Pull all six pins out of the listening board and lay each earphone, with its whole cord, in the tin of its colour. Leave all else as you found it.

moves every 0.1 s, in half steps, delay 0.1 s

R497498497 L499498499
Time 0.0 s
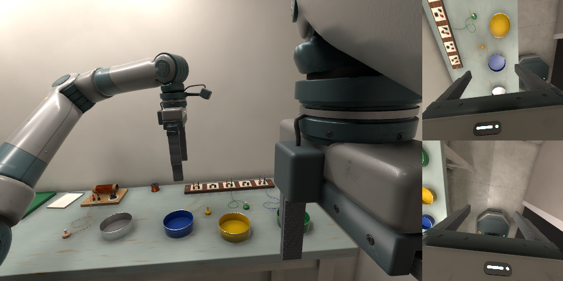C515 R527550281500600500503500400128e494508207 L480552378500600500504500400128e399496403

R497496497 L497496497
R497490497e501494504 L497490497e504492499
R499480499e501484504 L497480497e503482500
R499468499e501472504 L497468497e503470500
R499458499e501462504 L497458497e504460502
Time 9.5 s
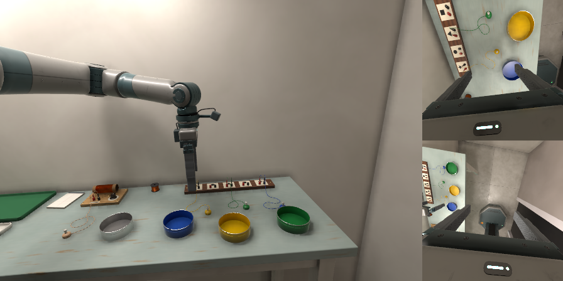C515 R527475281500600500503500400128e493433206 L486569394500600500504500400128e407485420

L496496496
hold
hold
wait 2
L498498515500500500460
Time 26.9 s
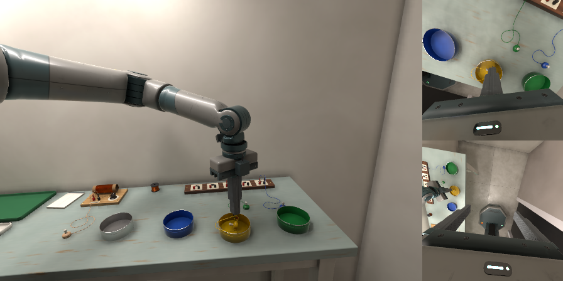C515 R527475281500600500503500400128e493433206 L518587370499600500586501551000e445495407

L483524457
L477520462
L482514473
hold
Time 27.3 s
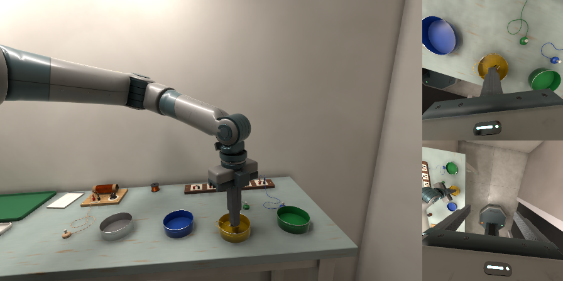C515 R527475281500600500503500400128e493433206 L515591364499600500586500551000e446497406

hold
L497500497
hold
hold
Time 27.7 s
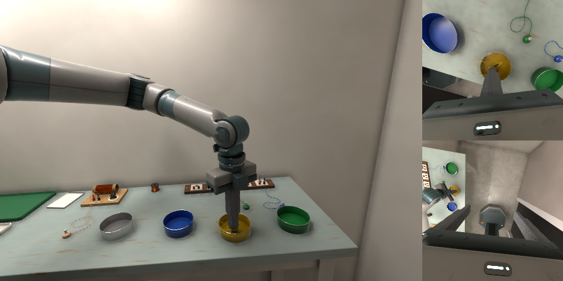C515 R527475281500600500503500400128e493433206 L515591363499600500586500551000e446497406

hold
hold
hold
hold
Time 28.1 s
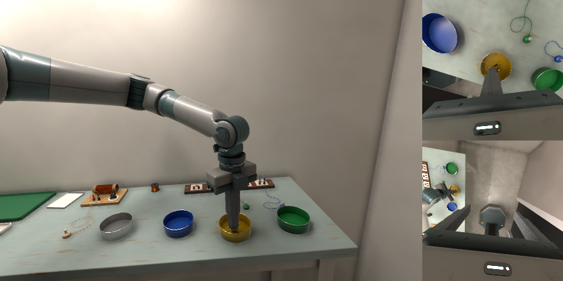C515 R527475281500600500503500400128e493433206 L515591364499600500586501551000e446497406

hold
hold
hold
hold
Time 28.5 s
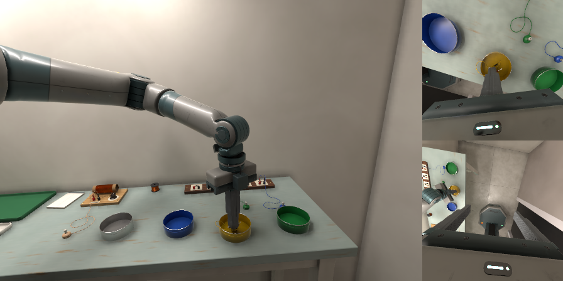C515 R527475281500600500503500400128e493433206 L515591364499600500586501551000e446497406

hold
hold
L499498499499500499514
hold
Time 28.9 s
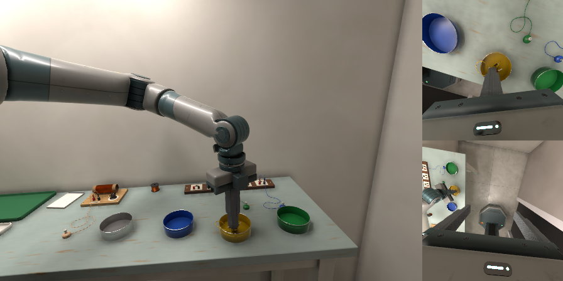C515 R527475281500600500503500400128e493433206 L515591364500600500586500551014e446497406

hold
L499486499
L499472499
L499458499
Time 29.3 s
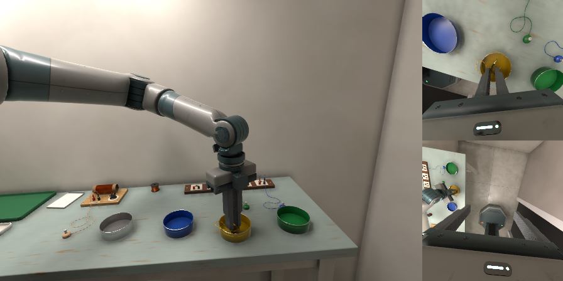C515 R527475281500600500503500400128e493433206 L515590364500600499586500551014e445497407

L497452497
L497462497
L497476497
hold
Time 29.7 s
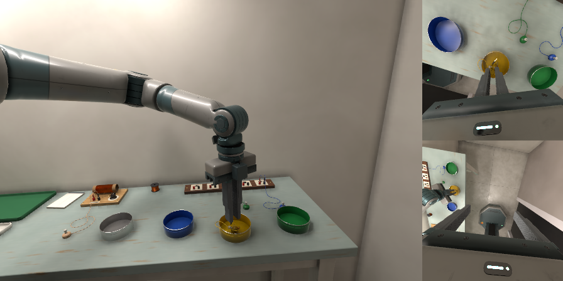C515 R527475281500600500503500400128e493433206 L515584364500600499586500551014e445494408

L499494499
hold
hold
hold
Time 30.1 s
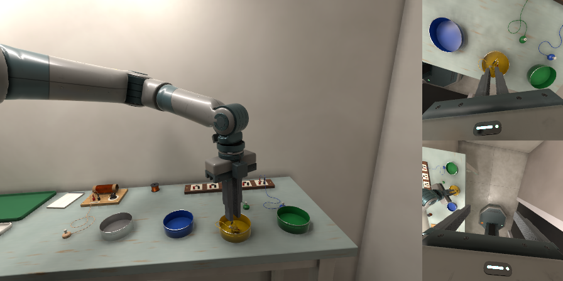C515 R527475281500600500503500400128e493433206 L515584364500600499586500551014e445494408

hold
hold
hold
hold
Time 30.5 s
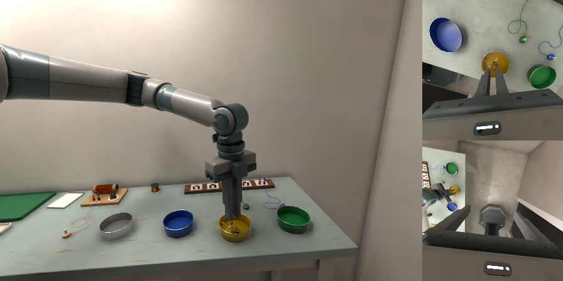C515 R527475281500600500503500400128e493433206 L515583364500600499586500551014e445494408

hold
hold
hold
L496498498501502499500
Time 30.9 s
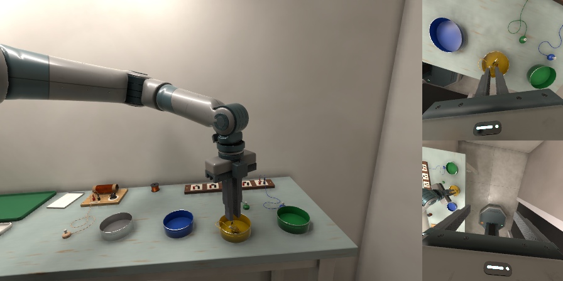C515 R527475281500600500503500400128e493433206 L515583364500600499586500551014e445494408

L485498495501510499500
L471498494500522500500
L451498490500530500500
L437500489501534501500
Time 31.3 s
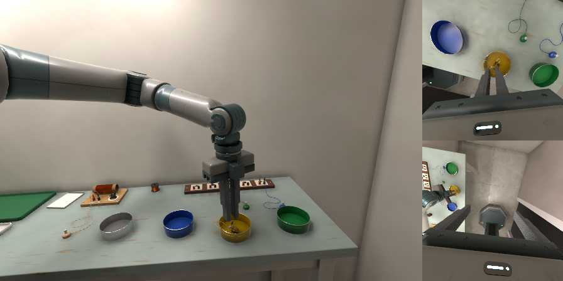C515 R527475281500600500503500400128e493433206 L511584363500600500590500543014e442494409

L441510491
L455520492500514500500
L473530494500506500500
L488532495e501508499
